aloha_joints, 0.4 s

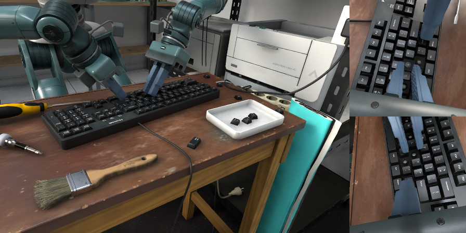R joints 44 42 -59 104 -99 67 -43, 427 -83 34, 1 58 -82, 100 -1 1, 0. L joints 66 31 -86 97 -98 52 -31, 448 -7 36, 5 -56 -83, -100 1 -6, 14. Torso joints 293. Base. Camera 921 -359 289, -64 60 -49, 65 75 7
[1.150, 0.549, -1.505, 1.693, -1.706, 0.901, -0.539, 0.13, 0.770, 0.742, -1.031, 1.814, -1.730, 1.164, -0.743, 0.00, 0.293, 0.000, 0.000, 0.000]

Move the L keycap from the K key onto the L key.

[1.157, 0.557, -1.510, 1.718, -1.746, 0.893, -0.514, 0.04, 0.761, 0.729, -1.047, 1.789, -1.752, 1.156, -0.749, 0.00, 0.292, 0.000, 0.000, 0.000]
